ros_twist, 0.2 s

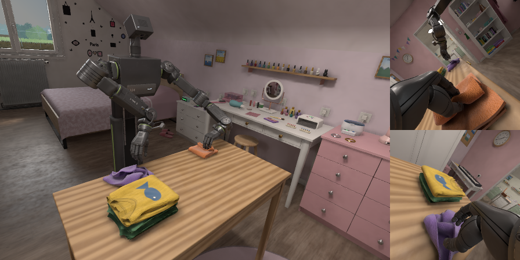R 508 -203 893, 12 -2 -99, 57 -82 8, 36, tips 12 15 104, 17 63 105, 4 63 106, -11 64 102, -23 66 92. L 513 207 833, 0 -40 -92, 0 92 -40, 5, tips 12 -26 105, 19 -43 106, 3 -45 106, -11 -42 103, -24 -44 93. Base. Camera 1271 -615 1387, -67 64 -37, 66 74 8

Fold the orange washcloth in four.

right_twist: {linear: {x: 0.000, y: 0.000, z: 0.000}, angular: {x: 0.00, y: 0.00, z: 0.00}}
right_gripper: {position: 0.036}
right_thumb: {thumb_x: 0.000, thumb_y: 0.000, thumb_z: 0.000}
right_index: {index_x: 0.000, index_y: 0.000, index_z: 0.000}
right_middle: {middle_x: 0.000, middle_y: 0.000, middle_z: 0.000}
right_ring: {ring_x: 0.000, ring_y: 0.000, ring_z: 0.000}
right_little: {little_x: 0.000, little_y: 0.000, little_z: 0.000}
left_twist: {linear: {x: 0.000, y: 0.013, z: 0.000}, angular: {x: 0.22, y: 0.02, z: 0.00}}
left_gripper: {position: 0.031}
left_thumb: {thumb_x: -0.001, thumb_y: 0.053, thumb_z: 0.004}
left_index: {index_x: -0.001, index_y: -0.053, index_z: 0.000}
left_middle: {middle_x: 0.000, middle_y: -0.049, middle_z: -0.002}
left_ring: {ring_x: -0.003, ring_y: -0.037, ring_z: 0.000}
left_little: {little_x: 0.006, little_y: -0.048, little_z: -0.004}
cmd_vel: {linear: {x: 0.000, y: 0.000}, angular: {z: 0.00}}
